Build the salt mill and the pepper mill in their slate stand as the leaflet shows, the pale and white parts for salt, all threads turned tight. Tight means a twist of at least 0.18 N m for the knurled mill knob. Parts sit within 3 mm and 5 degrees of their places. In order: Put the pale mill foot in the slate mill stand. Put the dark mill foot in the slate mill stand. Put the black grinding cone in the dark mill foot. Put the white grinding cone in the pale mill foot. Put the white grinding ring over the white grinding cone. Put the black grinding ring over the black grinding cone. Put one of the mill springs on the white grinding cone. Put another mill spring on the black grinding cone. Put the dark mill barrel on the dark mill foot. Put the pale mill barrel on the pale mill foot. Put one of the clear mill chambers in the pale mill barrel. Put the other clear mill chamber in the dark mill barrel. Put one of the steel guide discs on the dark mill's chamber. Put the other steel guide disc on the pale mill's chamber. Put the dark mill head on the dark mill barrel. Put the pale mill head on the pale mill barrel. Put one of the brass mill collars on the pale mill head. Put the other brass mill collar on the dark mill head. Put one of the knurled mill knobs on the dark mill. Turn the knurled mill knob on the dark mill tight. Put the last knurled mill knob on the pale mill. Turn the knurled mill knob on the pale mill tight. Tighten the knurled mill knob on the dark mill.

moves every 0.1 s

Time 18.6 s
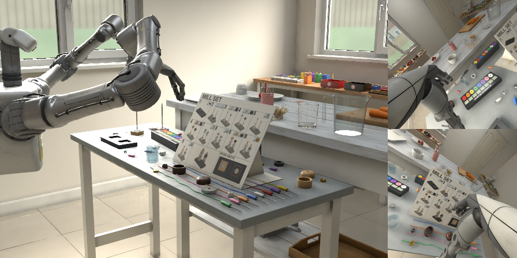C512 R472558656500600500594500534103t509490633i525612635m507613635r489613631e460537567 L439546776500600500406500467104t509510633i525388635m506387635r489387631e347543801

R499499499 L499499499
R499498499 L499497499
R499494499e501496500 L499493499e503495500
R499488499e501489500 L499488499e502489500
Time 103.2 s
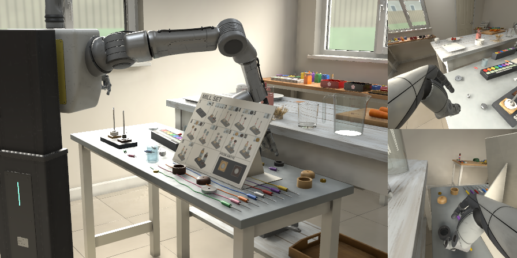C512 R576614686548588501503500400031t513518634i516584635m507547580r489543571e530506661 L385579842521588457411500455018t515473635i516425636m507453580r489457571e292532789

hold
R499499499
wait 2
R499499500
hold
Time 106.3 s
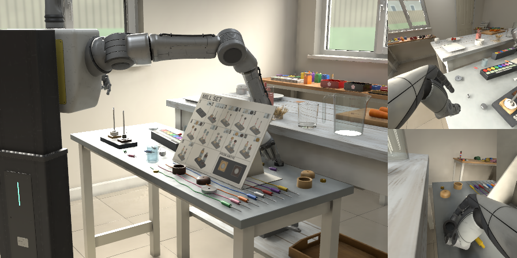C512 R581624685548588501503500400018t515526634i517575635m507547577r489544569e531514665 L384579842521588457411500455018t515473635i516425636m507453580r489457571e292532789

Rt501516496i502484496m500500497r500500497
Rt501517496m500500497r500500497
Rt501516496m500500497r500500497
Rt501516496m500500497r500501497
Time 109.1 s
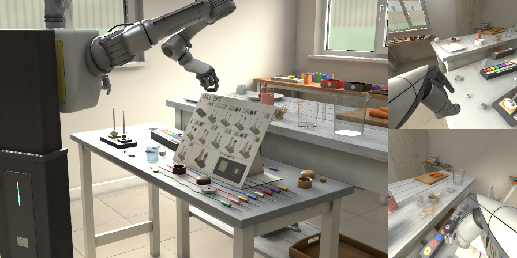C512 R515559740530587538578500438018t515527634i517574635m507548568r489546560e520476674 L384579842521588457411500455018t515473635i516425636m507453580r489457571e292532789

R449488514500491501500
R448490513500491500500
R448493511500491500500e480491540
R447496511500491501500e477492541
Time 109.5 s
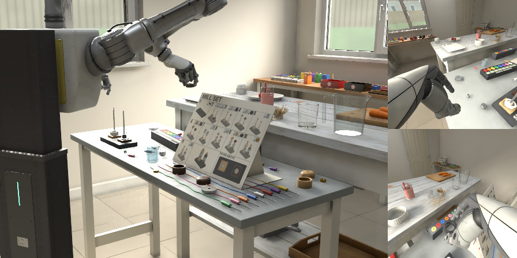C512 R492555745525587542586500449018t515527634i517574635m507548568r489546560e514472689 L384579842521588457411500455018t515473635i516425636m507453580r489457571e292532789

R446497510500491501500e475495541
R446499509500491501500e472498542
R447502509500492501500e464492543
R447504509500492501500e457488542
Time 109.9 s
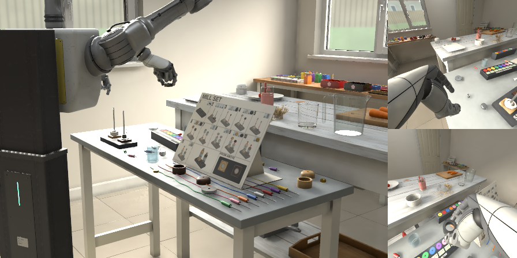C512 R472555749520587544591500458018t515527634i517574635m507548568r489546560e501469707 L384579842521588457411500455018t515473635i516425636m507453580r489457571e292532789

R447505509500492500500e457494541
R446507508500491500500e459503539
R448510508500491501500e460508536
R449513508500492501500
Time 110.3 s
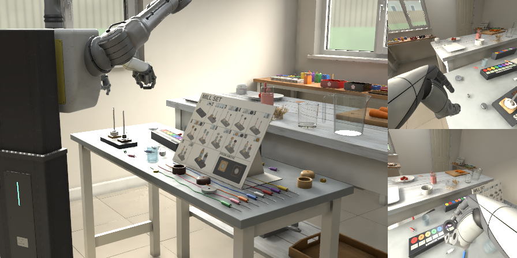C512 R447559754515587546596499471018t515527634i517574635m507548568r489546560e482468724 L384579842521588457411500455018t515473635i516425636m507453580r489457571e292532789

R450516507500492501500
R451520507500491501500
R455526506500491501500
R460530505500491501500
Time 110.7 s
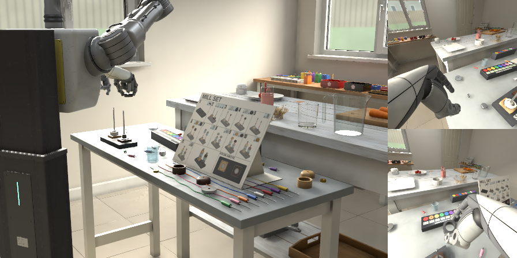C512 R426569758509588547598499483018t515527634i517574635m507548568r489546560e463476737 L384579842521588457411500455018t515473635i516425636m507453580r489457571e292532789

R473530503501493501500
R486527501500495501500
R495517499500496501500
R499508499
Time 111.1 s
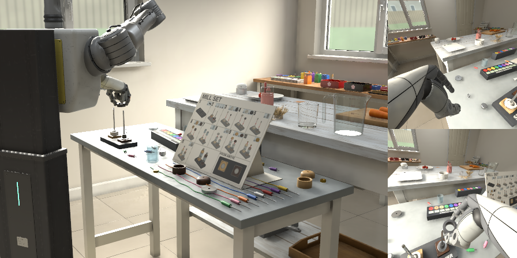C512 R420579759505588548599500490018t515527634i517574635m507548568r489546560e455485743 L384579842521588457411500455018t515473635i516425636m507453580r489457571e292532789

hold
hold
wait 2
R501500498
hold
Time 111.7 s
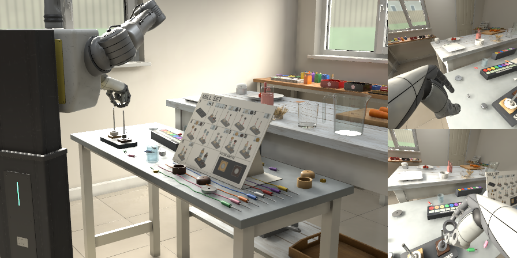C512 R420579759505588548599500490018t515527634i517574635m507548568r489546560e455485743 L384579842522588457411500455018t515473635i516425636m507453580r489457571e292532789

hold
hold
R500499499
hold
R501499498
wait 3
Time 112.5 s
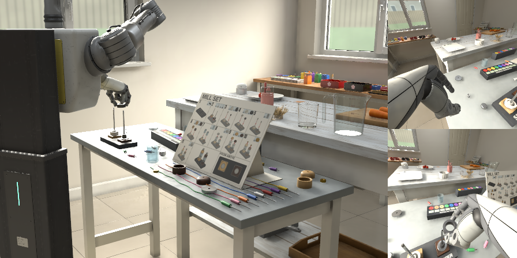C512 R420579759505588548599500490018t515527634i517574635m507548568r489546560e455485743 L384579842521588457411500455018t515473635i516425636m507453580r489457571e292532789

R503502507
R504504515
R504508514
R502510507
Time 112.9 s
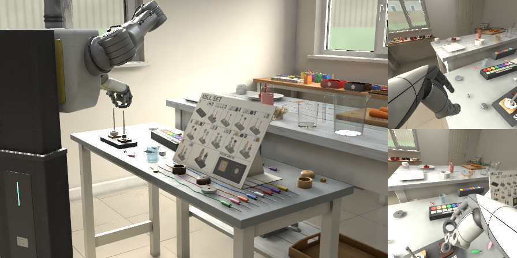C512 R421581764505588548599500490018t515527634i517574635m507548568r489546560e456487743 L384579842521588457411500455018t515473635i516425636m507453580r489457571e292532789

R501511502
R500510499
R500514498
R500519498
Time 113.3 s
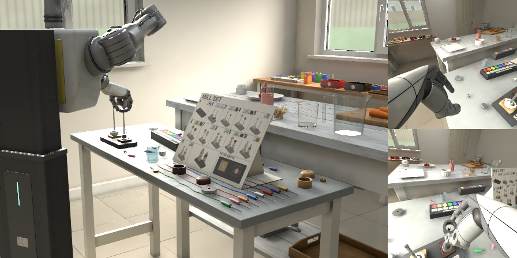C512 R421586764505588548599500490018t515527634i517574635m507548568r489546560e455491745 L384579842521588457411500455018t515473635i516425636m507453580r489457571e292532789

R501527499
R501534499
R500537498e491530506
R500536498e491529505
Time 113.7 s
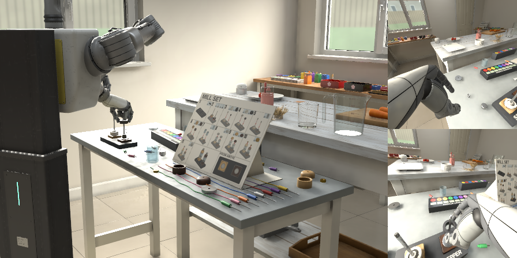C512 R421601764505588548599500490018t515527634i517574635m507548568r489546560e452502747 L384579842521588457411500455018t515473635i516425636m507453580r489457571e292532789

R501531498e492524504
R501525498e495520503
R501518498e499517501
R500513498
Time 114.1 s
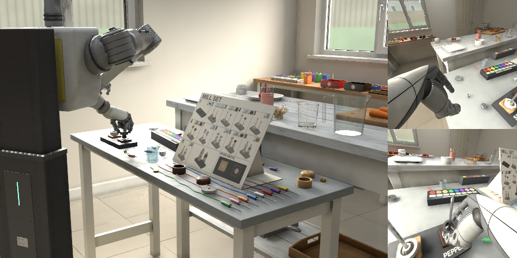C512 R421612764505588548599500490018t515527634i517574635m507548568r489546560e450511749 L384579842522588457411500455018t515473635i516425636m507453580r489457571e292531789

R500510499
R500508499
hold
R501501499
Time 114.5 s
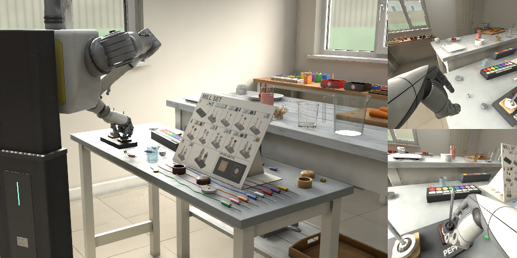C512 R421616764505588548599500490018t515527634i517574635m507548568r489546560e449514749 L384579842522588457411500455018t515473635i516425636m507453580r489457571e292532789

R501500499
hold
hold
Rt501508498i500492498
Rt500499500i500499500
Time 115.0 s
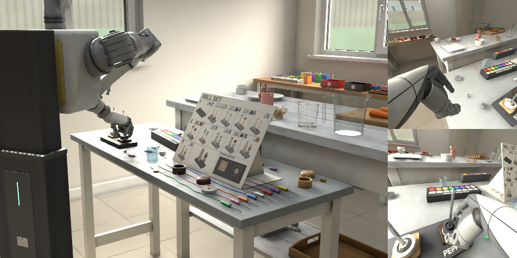C512 R421616764505588548599500490019t515526634i517574635m507548568r489546560e449514749 L384579842521588457411500455018t515473635i516425636m507453580r489457571e292532789

Ri500501500
hold
Rt500500499i500501500
Rt500499500i500501500
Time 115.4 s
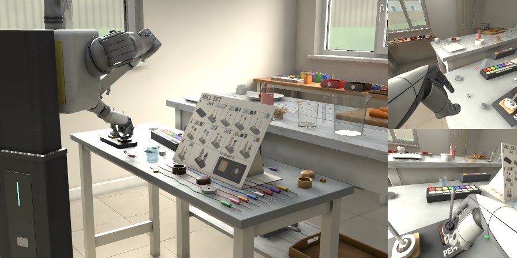C512 R421616764505588548599500490021t514525634i517576635m507548568r489546560e449514749 L384579842521588457411500455018t515473635i516425636m507453580r489457571e292532789

R500499499t499495500i500505500m500500501r500500501
Rt499493500i500507500m500499506r500498505
Rm500498508r500497507
Rm500499508r500498507
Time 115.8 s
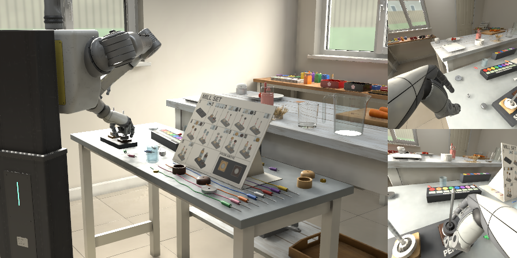C512 R421616764505588548599500490030t513518633i517583635m507547573r489544565e449514749 L384579842521588457411500455018t515473635i516425636m507453580r489457571e292532789

Rm500500506r500499506
Rt500500501i499501500
R500494496m500500502 L504495499t500498500i500502500
R500484491r500500501 L509489500500501500500
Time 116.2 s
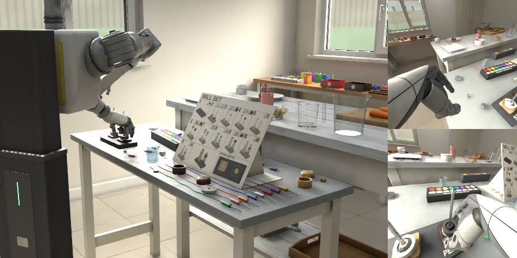C512 R421616764505588548599500490032t513517634i516584635m507547579r489543570e449514749 L384579842521588457411500455018t515473635i516425636m507453580r489457571e292532789

R501473486 L518495499500502500500
R504465482500501500500 L526512497499502500500
R511461481500502500500m500500501 L530528494499502500500
R520459482500503500500 L529537491e525520503
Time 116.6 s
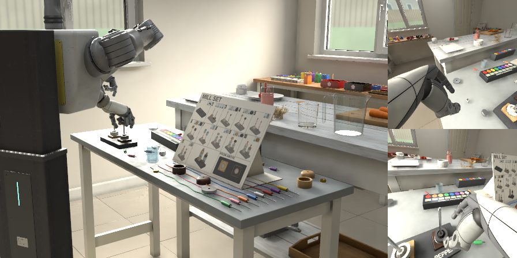C512 R422604758505588548599500489031t513518634i516584635m507547580r489543571e453503747 L392581842520587455409499457015t515472635i516427636m507453580r489457571e301535791

R527458486500503500500 L527539489e522520501
R530459492500503499500 L526539488501501499500e522521500
R526464498500503499500 L525540488500501499500
R519471502500503500500 L524540489
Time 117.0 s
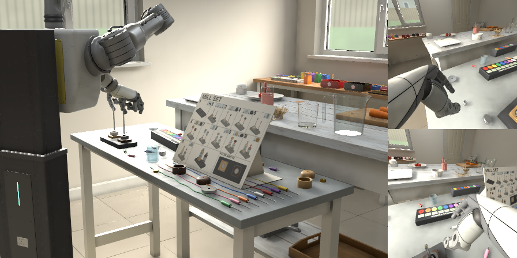C512 R434585754507588548599500485031t513518634i516584635m507547580r489543571e465488741 L405600838520587454409500459015t515471635i516427636m507453580r489457571e309544791

R512481503500502500500 L521536490
R505491501 L514529492501501500500
R501497499 L508518495
L504508497
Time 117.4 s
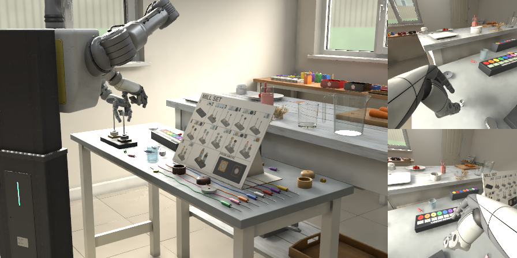C512 R437580755508588547599500483031t513518634i516584635m507547580r489543571e468483738 L411612835520587454408500460015t515471635i516427636m507453580r489457571e316551790

L501503498
hold
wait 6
L501498498
hold
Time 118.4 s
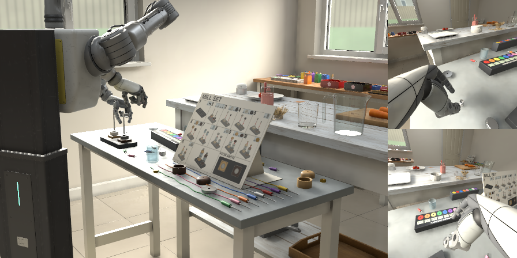C512 R437580755508588548599500483031t513518634i516584635m507547580r489543571e468483738 L412614835520587454408500460015t515471635i516427636m507453580r489457571e316552790

hold
L501499498
hold
L501500497
L503504492
L505509487
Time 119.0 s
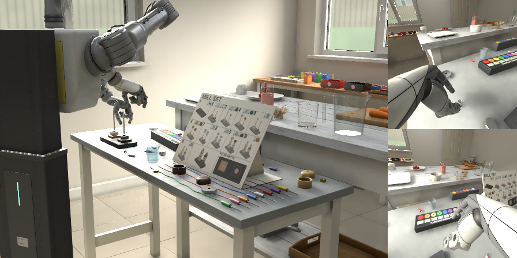C512 R437580755508588548599500483031t513518634i516584635m507547580r489543571e468483738 L412615834520587454408500460015t515471635i516427636m507453580r489457571e316553789

L505515487
L504518490
L502518494
L500514497
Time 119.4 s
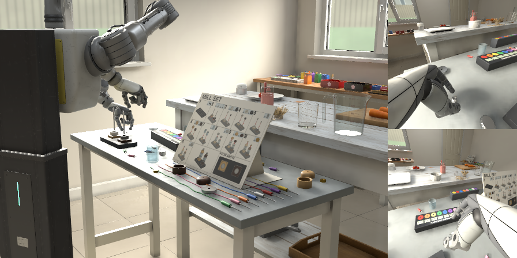C512 R437580755508588548599500483031t513518634i516584635m507547580r489543571e468483738 L414623830520587454408500460015t515471635i516427636m507453580r489457571e317557788

L500507499
hold
L501498498500500500500
Lt500497500i500503500
Lt501494500i500506500
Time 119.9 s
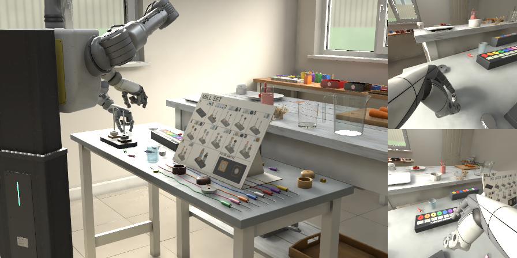C512 R437580755508588548599500483031t513518634i516584635m507547580r489543571e468483738 L414624830520587454408500460015t515471635i516427636m507453580r489457571e317558787

Lt501494500i501509500
Lt501494500i501506500
Lt501495500i501506500
Lt500498499i500503499
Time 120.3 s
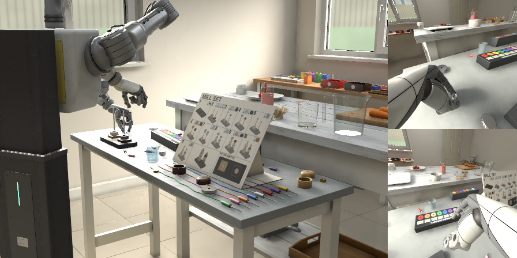C512 R437580755508588548599500483031t513518634i516584635m507547580r489543571e468483738 L414624830520587454408500460003t516464635i517436636m507453580r489457571e317558787

Lt501495498i501507498m500500498r500500498
Li501506498m500500496r500500497
Lt500494499r500500497
Lm500500497r500500497
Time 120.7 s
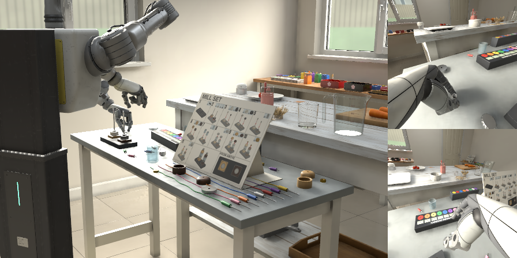C512 R437580755508588548599500483031t513518634i516584635m507547580r489543571e468483738 L414624830520587454408500460002t516463634i518438635m507453577r489457569e317558787

Lm500500497r500499497
Lm500500497
hold
L500497499
L500489499e501492503
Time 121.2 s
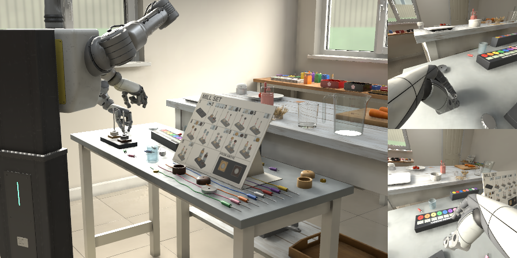C512 R437580755508588548599500483031t513518634i516584635m507547580r489543571e468483738 L414624830520587454408500460002t516463635i518437635m507453573r489456565e317558787

L500478498
L499467496500503500500
L496461492500507500500
L494456484500508500500
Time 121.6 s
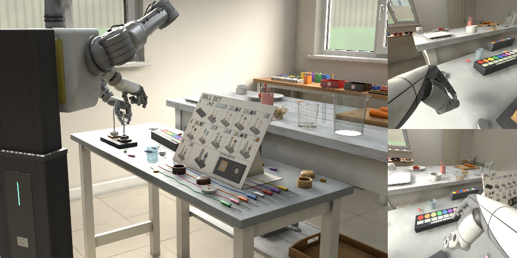C512 R437580755508588548599500483031t513518634i516584635m507547580r489543571e468483738 L413614829519587454407500463002t516463635i518437635m507453573r489456565e314551789

L493455476500506500500
L492458468500504500500e476477503
L492461463499504500500e476479501
L493464460499504500500e478482499
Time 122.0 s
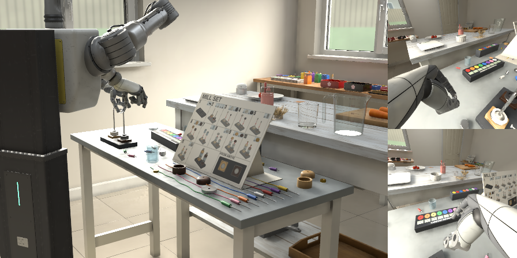C512 R437580755508588547599500483031t513518634i516584635m507547580r489543571e468483738 L409595817515587453404500471002t516463635i518437635m507453573r489456565e302542790

L495467458499504500500
L496469456499504500500
L496472457499504500500
L496480464499504500500
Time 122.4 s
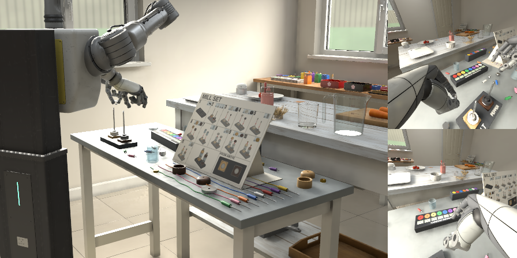C512 R437580755508588547599500483031t513518634i516584635m507547580r489543571e468483738 L407582800512587452403500476002t516463635i518437635m507453573r489456565e294535789

L498489472499504500500
L499495483499503500500
L500498492
L500499496
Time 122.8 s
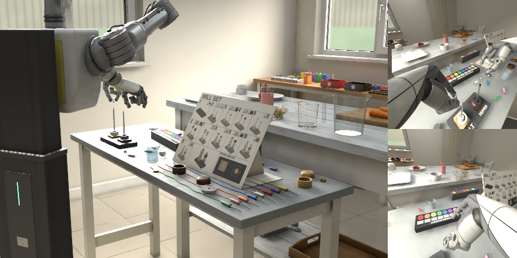C512 R437580755508588548599500483031t513518634i516584635m507547580r489543571e468483738 L406579792510587451402500480002t516463635i518437635m507453573r489456565e291534788

hold
hold
hold
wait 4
L501500499
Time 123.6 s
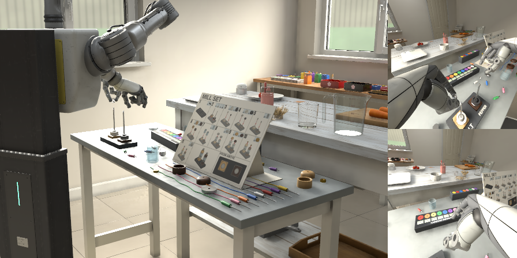C512 R437580755508588548599500483031t513518634i516584635m507547580r489543571e468483738 L406579792510587451402500480002t516463635i518437635m507453573r489456565e291534788

hold
hold
hold
L501501490
L502503483
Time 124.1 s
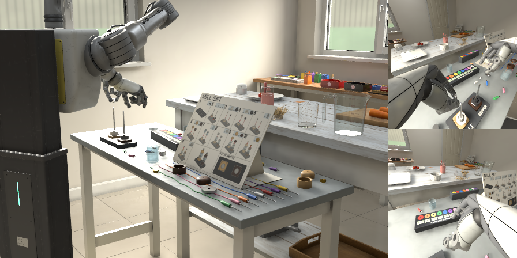C512 R437580755508588548599500483031t513518634i516584635m507547580r489543571e468483738 L406579792510587451402500480002t516463635i518437635m507453573r489456565e291534788

L502507485
L501509492
L501510497
L501510499
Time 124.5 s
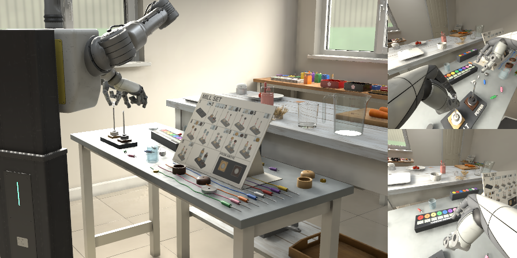C512 R437580755508588548599500483031t513518634i516584635m507547580r489543571e468483738 L407583787510587451402500480002t516463635i518437635m507453573r489456565e291537787

L500514499e503505500
L500518498
L501525498
L501531498
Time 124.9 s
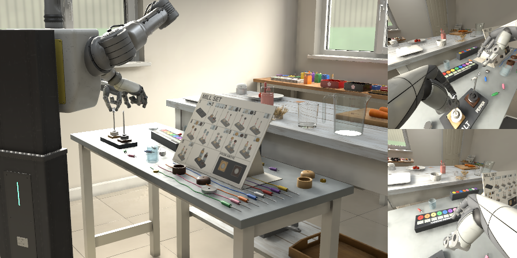C512 R437580755508588548599500483031t513518634i516584635m507547580r489543571e468483738 L407590787510587451402500480002t516463635i518437635m507453573r489456565e292540787

L500534499
L500534499
L500530499t501494498i500504499r500499499
L500523498
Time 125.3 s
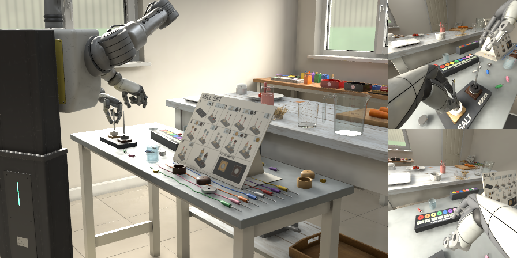C512 R437580755508588547599500483031t513518634i516584635m507547580r489543571e468483738 L407606787510586451402500480002t516463634i517437636m507453573r489455565e293548785

L501516498
L501510499
L500505499
hold
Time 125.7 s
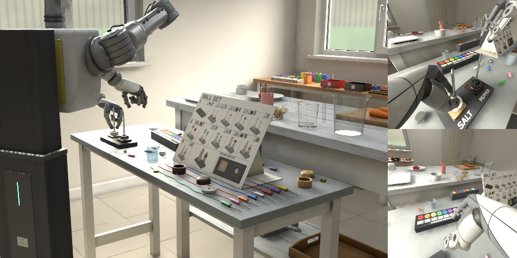C512 R437580755508588548599500483031t513518634i516584635m507547580r489543571e468483738 L407611787510587451402500480001t516462634i517437636m507453573r489455564e294551784

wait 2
Lt500498499i500503499
Lt500501500i500501500
Li500499500
hold
Lt500501500i500498500
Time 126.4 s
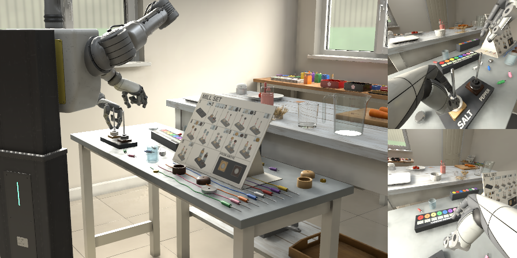C512 R437580755508588548599500483031t513518634i516584635m507547580r489543571e468483738 L407611787510587451402500480003t516464634i517436636m507453573r489455564e293551784

hold
Lt499505500i499495500
Lt499508500i499492500m500500502r500501503
Lt499506500m500501504r500501505
